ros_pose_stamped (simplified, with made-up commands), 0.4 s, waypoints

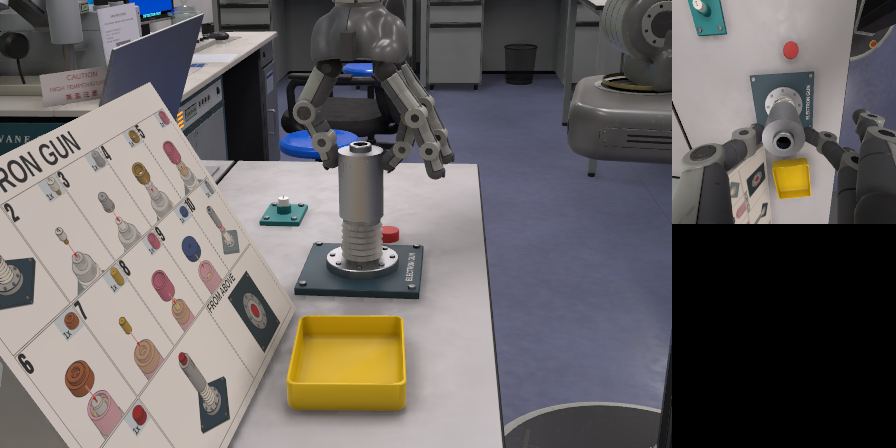R 389 488 158, 0 0 -100, -100 -7 0, 48, tips 0 -37 176, 30 98 175, 0 34 178, -30 95 177. Camera 109 1430 427, 30 -89 -34, -95 -31 -2
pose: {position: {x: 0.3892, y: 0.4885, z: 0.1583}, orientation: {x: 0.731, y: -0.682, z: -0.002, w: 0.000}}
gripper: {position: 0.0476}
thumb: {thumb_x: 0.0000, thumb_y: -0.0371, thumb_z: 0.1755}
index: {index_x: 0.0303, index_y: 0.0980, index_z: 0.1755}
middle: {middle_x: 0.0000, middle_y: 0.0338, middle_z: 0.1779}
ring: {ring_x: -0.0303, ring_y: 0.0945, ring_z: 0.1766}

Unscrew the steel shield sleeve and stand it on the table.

pose: {position: {x: 0.3895, y: 0.4885, z: 0.1591}, orientation: {x: 0.870, y: -0.493, z: -0.001, w: 0.001}}
gripper: {position: 0.0326}
thumb: {thumb_x: 0.0000, thumb_y: -0.0168, thumb_z: 0.1697}
index: {index_x: 0.0303, index_y: 0.0979, index_z: 0.1755}
middle: {middle_x: 0.0000, middle_y: 0.0038, middle_z: 0.1678}
ring: {ring_x: -0.0303, ring_y: 0.0944, ring_z: 0.1767}
